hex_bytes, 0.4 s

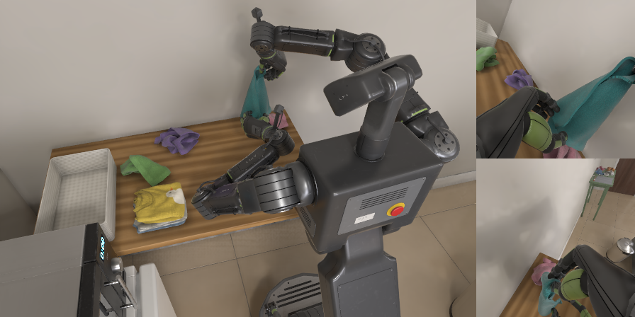R 68 621 1055, -39 82 42, 90 25 35, 0, tips 9 38 125, 21 52 126, 4 54 128, -13 47 122, -28 49 110. L 44 784 1011, 17 31 94, 98 0 -18, 37, tips 15 -21 124, 21 -73 126, 4 -73 125, -13 -74 122, -28 -76 109. Base. Camera 1863, -2 71 71, 100 3 0

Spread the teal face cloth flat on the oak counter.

800800800800800800FFF8008008008008008008008008008008008008008008007FA7F68188728147E9A2E8027E47FE8018167FD8008008008008578017FF858800800800800
